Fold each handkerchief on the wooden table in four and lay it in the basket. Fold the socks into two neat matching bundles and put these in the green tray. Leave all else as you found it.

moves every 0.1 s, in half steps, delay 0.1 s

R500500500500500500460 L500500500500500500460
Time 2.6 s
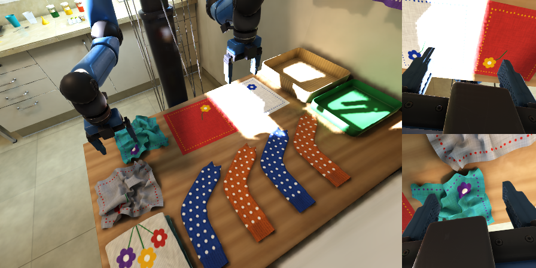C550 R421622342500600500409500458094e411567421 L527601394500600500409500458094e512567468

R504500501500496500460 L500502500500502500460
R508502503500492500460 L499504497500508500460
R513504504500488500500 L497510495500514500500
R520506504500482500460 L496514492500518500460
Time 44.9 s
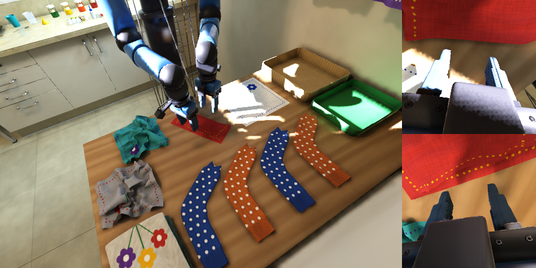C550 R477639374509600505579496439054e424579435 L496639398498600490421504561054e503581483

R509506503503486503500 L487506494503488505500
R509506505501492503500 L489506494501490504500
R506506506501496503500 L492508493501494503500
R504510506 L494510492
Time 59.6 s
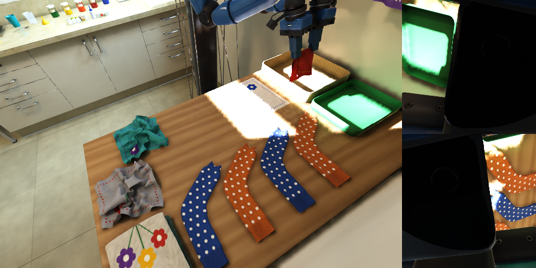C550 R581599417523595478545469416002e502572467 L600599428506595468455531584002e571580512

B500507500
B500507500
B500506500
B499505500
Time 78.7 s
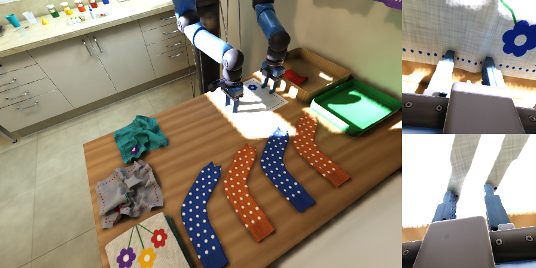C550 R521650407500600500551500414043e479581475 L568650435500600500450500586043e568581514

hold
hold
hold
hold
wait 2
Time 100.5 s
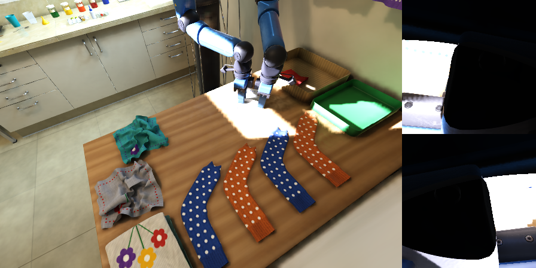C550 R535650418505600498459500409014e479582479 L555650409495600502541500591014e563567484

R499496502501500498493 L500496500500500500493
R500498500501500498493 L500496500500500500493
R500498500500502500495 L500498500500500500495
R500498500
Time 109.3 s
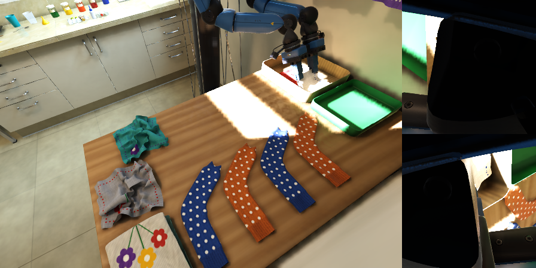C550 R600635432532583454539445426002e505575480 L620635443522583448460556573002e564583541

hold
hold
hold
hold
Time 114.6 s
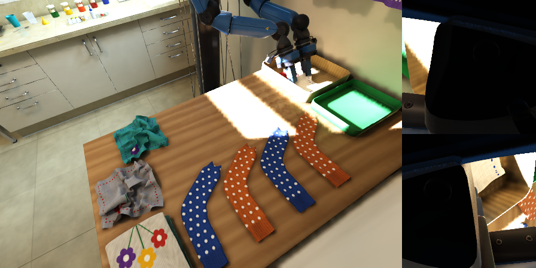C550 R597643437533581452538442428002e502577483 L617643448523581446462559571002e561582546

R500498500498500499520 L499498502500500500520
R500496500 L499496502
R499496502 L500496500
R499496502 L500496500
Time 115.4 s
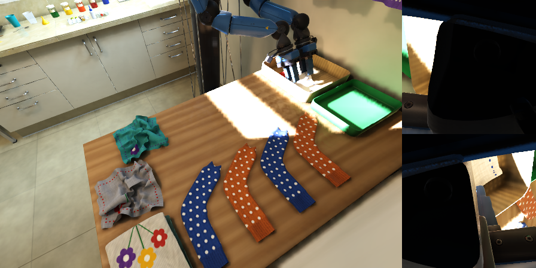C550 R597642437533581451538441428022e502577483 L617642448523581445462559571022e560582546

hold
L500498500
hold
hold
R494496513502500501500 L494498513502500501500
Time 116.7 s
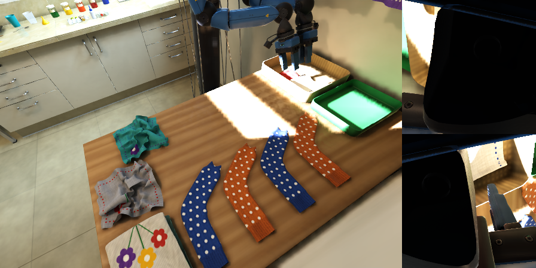C550 R592629445526590466543458420054e499578483 L612629456516590459457543579033e560582547

R475454487516500510500 L492452497518500508500
R479462489512500508500 L492460497515500507500
R484472492508500507500 L493472496509500505500
R491484495 L497486497506500502500
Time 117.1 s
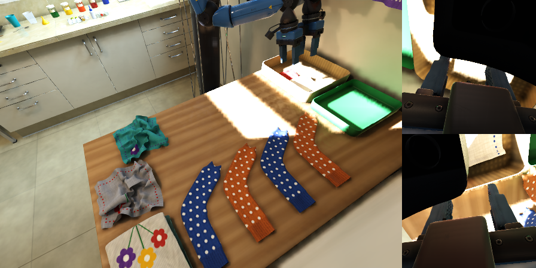C550 R588619442520595477545470416054e501577480 L611619456510595471454530584054e565583539

hold
R500500500
L499498502
hold
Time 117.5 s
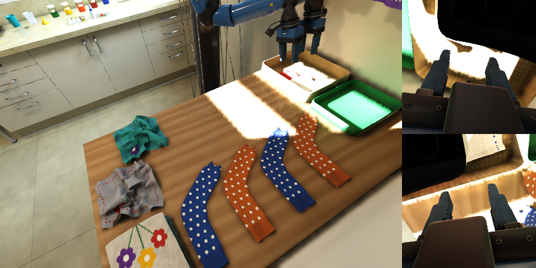C550 R586617442518596478546472415054e502577479 L611618455509596473454528584054e566583537

hold
hold
hold
hold
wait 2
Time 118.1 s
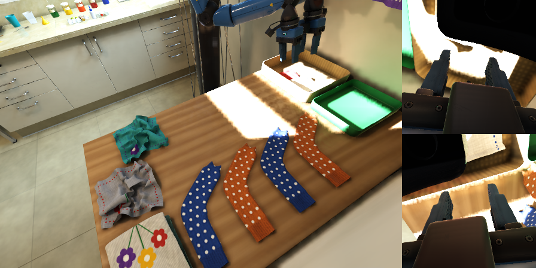C550 R586618442518596478546472415054e501577479 L611618456509596473454528584054e566583537

hold
hold
hold
hold
L500500500
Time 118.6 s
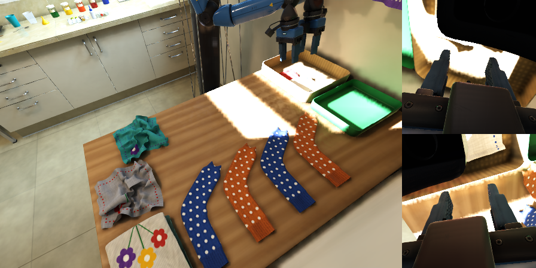C550 R586618442518596478546472415054e501577479 L611618456509596473454528584054e566583537

hold
hold
hold
hold
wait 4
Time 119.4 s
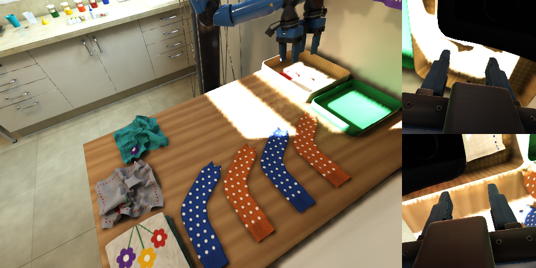C550 R586618442518596478546472415054e501577479 L611618455509596473454528584054e566583537

hold
hold
B500496500
B501488500
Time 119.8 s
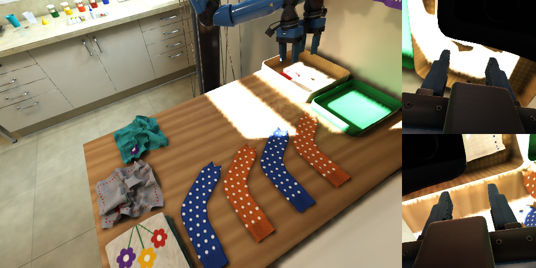C550 R586618442518596478546472415054e501577479 L611618455509596473454528584054e566583537

B501479500
B501471500
R492498497503500499500 B502463500
R494498498 B503456500
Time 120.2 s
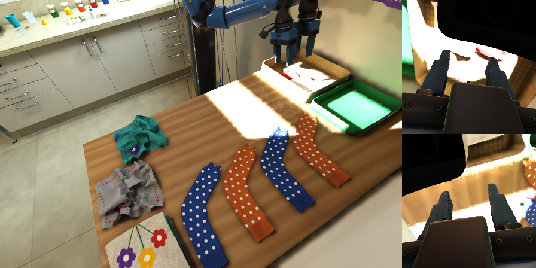C550 R578618437518596478546473415054e494577476 L602618451509596473454528584054e559583534

B503450500
B503445500
B503441500
B503439500
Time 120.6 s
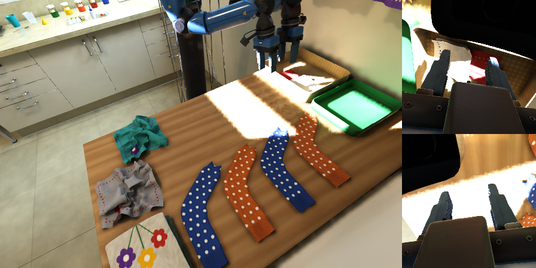C550 R557618426518596479546473415054e475577465 L581618440509596473454528584054e540583523

B503437500
B504436500
B504437500
B503440500
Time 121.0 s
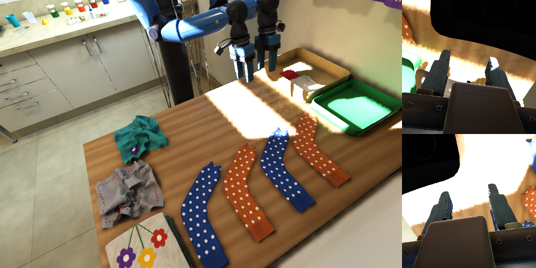C550 R532617413518596479546473415054e450577452 L556617427509596473454528584054e515583510

B503443500
B503447500
B503453500
B502460500
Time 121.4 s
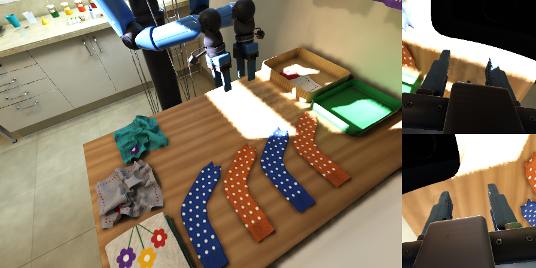C550 R510617401518596479546473415054e428577440 L534617415509596474454528584054e492583498

B502468500
B501476500
B501484500
B500493500
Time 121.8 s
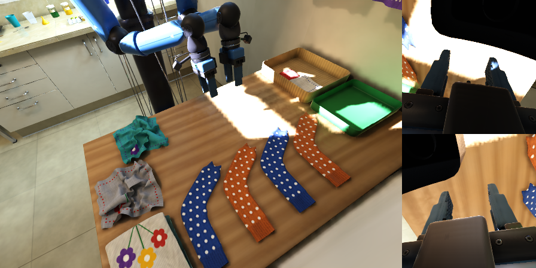C550 R498617395518596479546473415054e415577433 L522617408509596474454528585054e479583491

hold
hold
hold
hold
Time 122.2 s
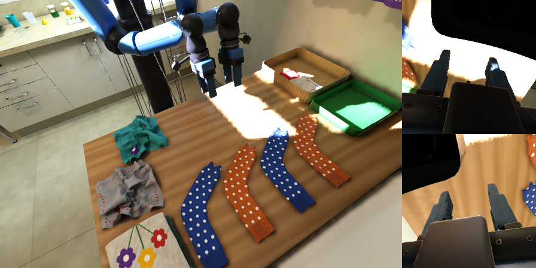C550 R498617395518596479546473415054e413577432 L522618409509596473454528584054e478583490

hold
hold
hold
hold
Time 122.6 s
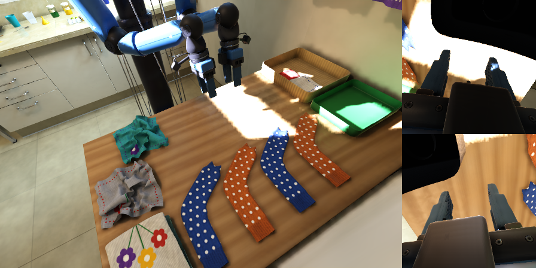C550 R498617394518596479546473415054e413577432 L522618408509596473454528584054e478583490

hold
hold
hold
hold
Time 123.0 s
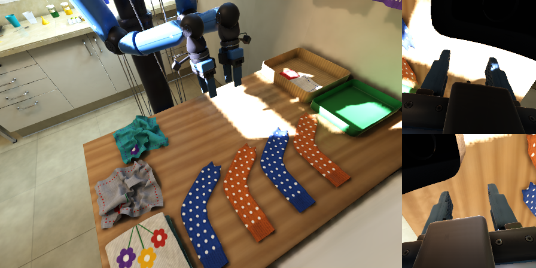C550 R498617395518596479546473415054e413577432 L522618408509596473454528584054e478583490

R484502497502500501460 L489502494502500501460
R468504495502500501460 L477504486502500501460
R450508492503502503460 L465506478504500501460
R432510488505502504500 L453508471506502502500
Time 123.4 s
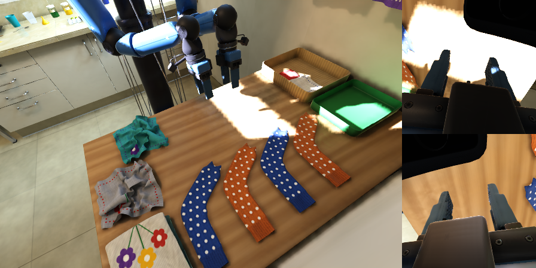C550 R493618394518596480546474415054e410578432 L519618406509596475454527585054e478583490

R418512485505502504460 L442512466506502502460
R408514484504502506467 L435514461506502502463
R402514484506502506500 L433514461508502503500
R402514484507502504500 L434512459508502503500
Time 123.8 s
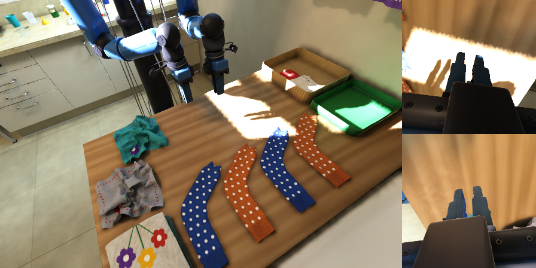C550 R474621390514598484545479413014e399581435 L506621398507598479455522587010e480583486

R404516485506502506500 L434514459507502504500
R404516485506502506500 L434514459507502504500
R405514483504502506500 L434514459508502503500
R405514483504502506500 L432512458508502503500
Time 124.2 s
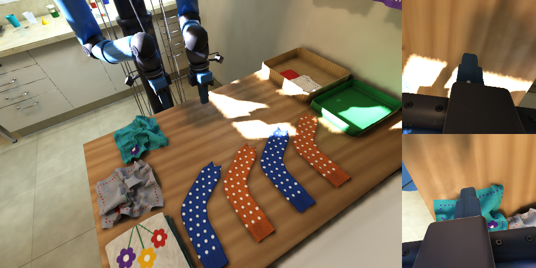C550 R453624387510599489545485412000e386583440 L491625389505599485456515588000e480582477

R402514484506502506500 L431512460507502504500
R402514484506502506500 L433514461507502504500
R405514483506502506500 L434514459508502503500
R405514483504502506500 L434512459508502503500
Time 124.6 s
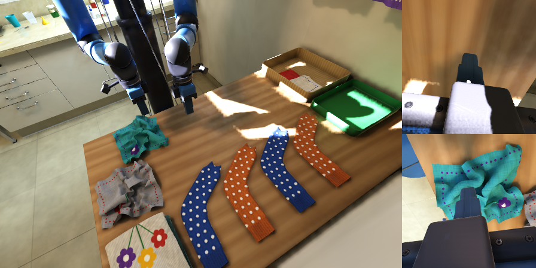C550 R431627383506600493544491411000e378583447 L476628380503600491457509590000e478580466

R404516485504502506500 L434512459507502504500
R406516485506502506500 L435512461507502504500
R415512484504502506500 L442512466506500502500
R427510486504502506500 L449510468504500501500
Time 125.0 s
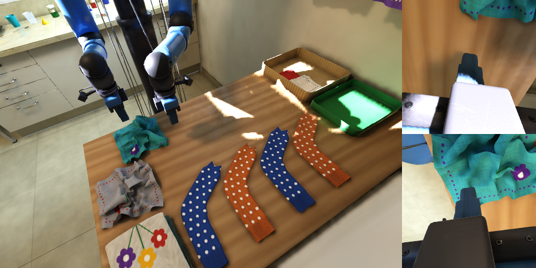C550 R411631379503600498543497410000e376583453 L461631371501600497458503591000e474576453

R444508490503502505500 L461506476503502503500
R461506491501502504500 L473504485
R480502496 L487502494502500501500
R494500498
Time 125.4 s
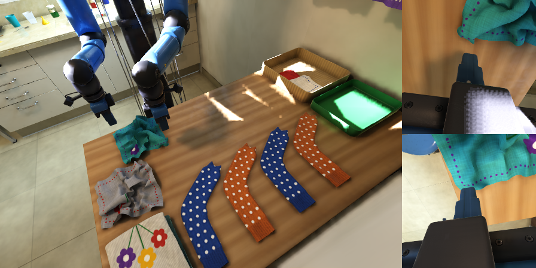C550 R399632377501600500541500409000e378582454 L454632366500600500458500591000e470572445

hold
L500500500
L498500499500500500540
L491500508500500500540
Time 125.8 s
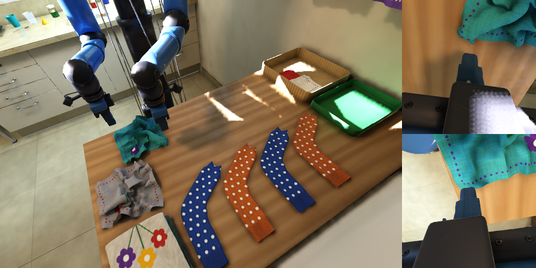C550 R399632377500600500542500409000e378582454 L454632366500600500458500591000e470571444

L484500518500498500540
L475504525500496500540
L467508529499496502540
L468514532500496500540
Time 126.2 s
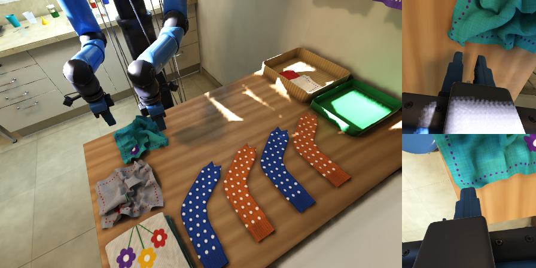C550 R399632377500600500542500409000e378582454 L449633370500600500456500590028e469573447

L470518532500496500540
L471520528500494500540
L475522525500494500530
L480524523
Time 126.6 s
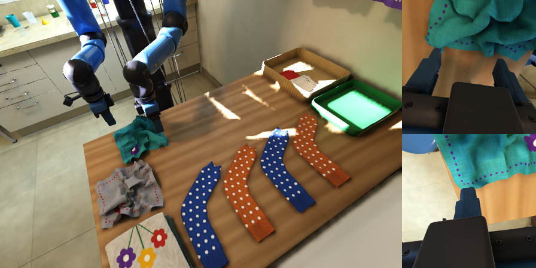C550 R399632377500600500542500409000e378582454 L443637377500600500453500588085e467575452

L484528522
L488528517
L492522512
L496518507
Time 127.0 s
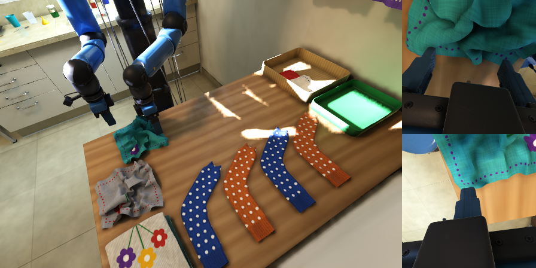C550 R399632377500600500542500409000e378582454 L439643381500600500452500588094e467576455

L497518501
L500520500
L500520500
L500520500
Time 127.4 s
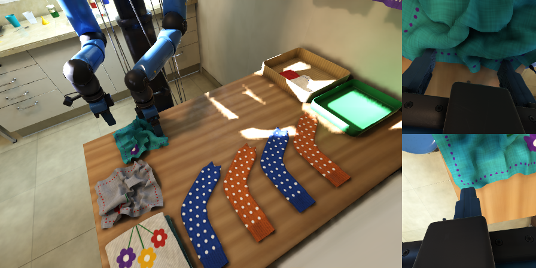C550 R399632377500600500542500409000e378582454 L439648382500600500452500588094e466576456

L500516500
hold
L500502500
hold
hold
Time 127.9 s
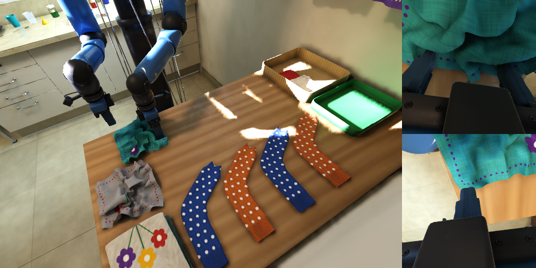C550 R399632377500600500542500409000e378582454 L439650382500600500452500588094e466576455

R508500503 L510502501
R515500505 L520502504
R525500508502498501500 L531502508
R532500511 L540502512
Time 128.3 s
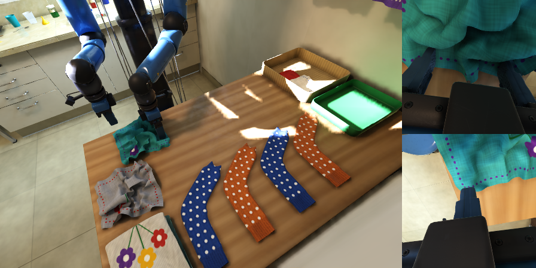C550 R401633378500600500542500409000e378582454 L442650382500600500452500588094e467576456

R540500513500498500500 L549502512
R544502515 L552502513
R544502515 L554502514
R544502515501498498500 L554502514
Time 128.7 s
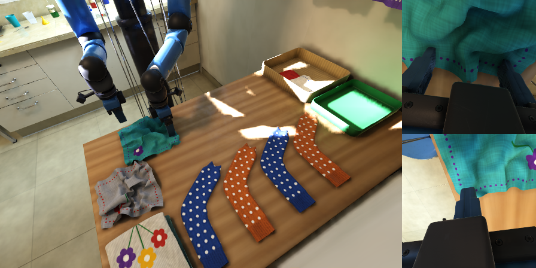C550 R410633381499600500543500410000e377583453 L452650384500600500452500588094e471578460

R544502515 L556502515
R544500515500498500500 L556502515
R544500515 L554502514
R544502513 L554502514
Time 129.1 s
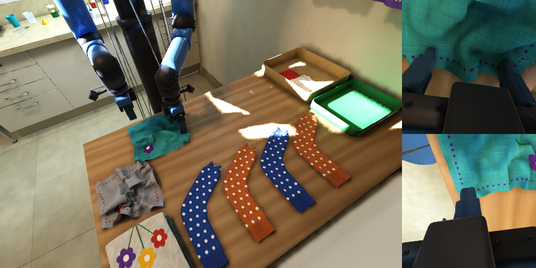C550 R420633384499600500544500410000e376583451 L464650387500600500452500588094e475580465

R544502513501498498500 L554502514
R544502515 L554502514
R544500515500498500500 L556502515
R544500515 L554502514
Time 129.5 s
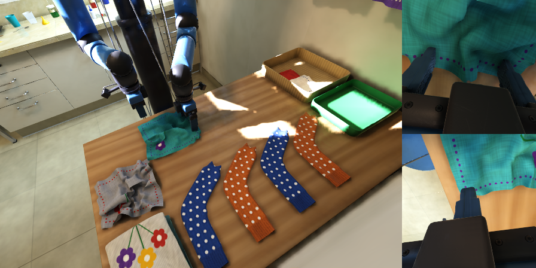C550 R430634387500600500545500411000e377583448 L476650390500600500452500588094e478581469

R540502513 L551502513
R534502511501498498500 L545502511
R527500509 L535502510
R519500506 L523502508
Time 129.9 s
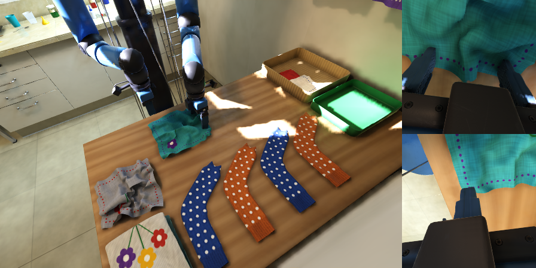C550 R438634390500600500546500411000e379583445 L486650393500600500452500588094e480582472

L511502504
hold
L502502501
hold
L502500501
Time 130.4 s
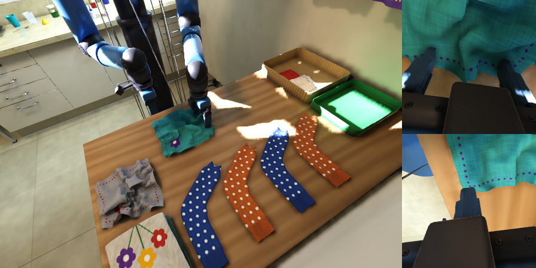C550 R440634391500600500546500411000e380583444 L488650393500600500452500588094e480582472

R500502500 L500488500
R500506500 L501474498
R498510499 L501462496
R496512499 L502458494500500500460
